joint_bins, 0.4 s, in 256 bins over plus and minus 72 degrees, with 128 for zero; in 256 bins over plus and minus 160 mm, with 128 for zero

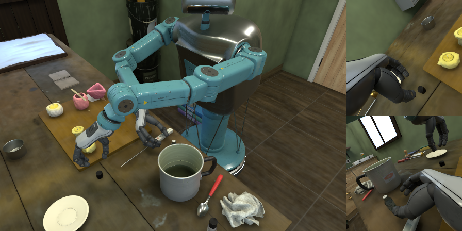R joints 90 9 -84 83 65 -20 79, 572 202 41, -31 85 -43, 94 35 0, 41, tips 15 19 124, 24 75 125, 6 74 125. L joints 115 11 -83 27 85 -61 1, 809 182 91, -1 0 -100, -97 26 1, 37, tips 15 -21 124, 24 -73 125, 6 -73 125. Torso joints 107. Camera 962 713 656, -51 -59 -62, -76 65 1

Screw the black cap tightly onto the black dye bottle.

128 128 128 128 129 129 127 109 128 128 128 128 128 128 128 128 128 127 128 128 129 127 129 129 98 128 128 128 128 128 128 128 128 128 128
